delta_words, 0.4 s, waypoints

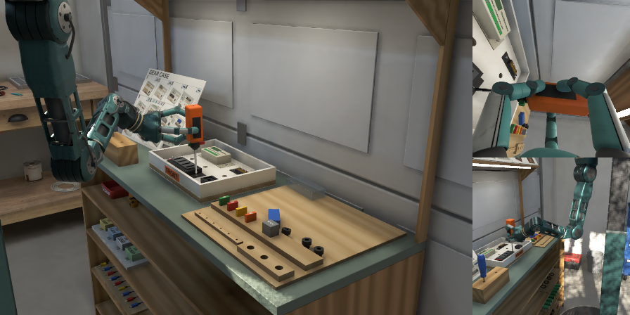R -136 374 1387, 99 6 15, 12 -90 -42, 40, tips 0 -21 147, 16 9 147, -39 23 153. Base. Camera 1389, 0 32 95, 100 1 0

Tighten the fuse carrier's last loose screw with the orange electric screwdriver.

R left 3 up 16 tipaway 1 ccw 7 close 14t500498500i497499499m527484491 B500500500
